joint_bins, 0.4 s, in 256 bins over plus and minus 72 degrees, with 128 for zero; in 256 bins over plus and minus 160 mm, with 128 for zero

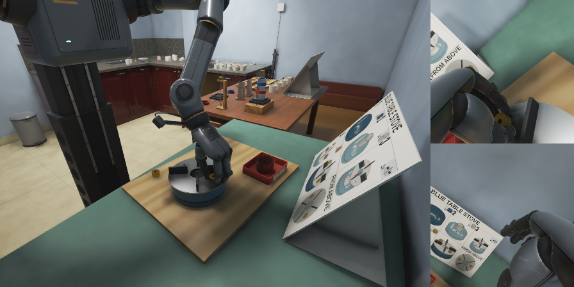R joints 110 35 -66 66 -103 90 -126, 598 68 558, 0 0 -100, 100 0 0, 96, tips 17 -13 122, 29 106 123, 6 107 125, -18 107 121. L joints 90 28 -125 97 30 -45 121, 561 -20 82, 0 1 -100, -99 15 0, 15, tips 18 -31 123, 25 -61 123, 6 -63 124, -13 -40 62. Torso joints 779. Camera 823 -385 424, -50 73 -47, 83 56 -1

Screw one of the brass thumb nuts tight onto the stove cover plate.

128 128 128 128 128 128 128 255 128 128 128 128 128 128 128 128 128 128 128 128 122 136 127 102 87 209 82 0 128 128 128 128 128 128 128 128 128 128 128 126 128
